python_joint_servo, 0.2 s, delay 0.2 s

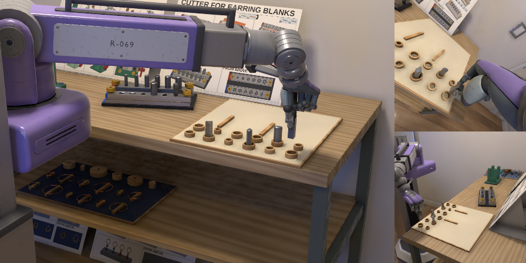R joints 52 84 70 32 -63 -61, 496 -420 97, 0 0 -100, 100 0 0, 0, tips 15 37 122, 16 62 122, 7 33 74, -8 28 67, -16 30 59. Torso joints 702. Base. Camera -864 -854 626, 83 42 -37, 45 -89 1
arm.servo_j([0.914, 1.472, 0.070, 0.558, -1.107, -1.072])
arm.gripper.move(0.000)
arm.move_thumb(0.015, 0.037, 0.122)
arm.move_index(0.016, 0.062, 0.122)
arm.move_middle(0.007, 0.033, 0.074)
arm.move_ring(-0.008, 0.028, 0.067)
arm.move_little(-0.016, 0.030, 0.059)
torso.move(0.702)
base.move(0.000, 0.000, 0.000)

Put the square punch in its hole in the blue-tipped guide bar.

arm.servo_j([0.798, 1.547, 0.053, 0.512, -1.134, -0.962])
arm.move_thumb(0.016, 0.045, 0.119)
arm.move_index(0.017, 0.055, 0.121)
arm.move_middle(0.007, 0.032, 0.074)
arm.move_ring(-0.008, 0.028, 0.066)
arm.move_little(-0.016, 0.031, 0.060)
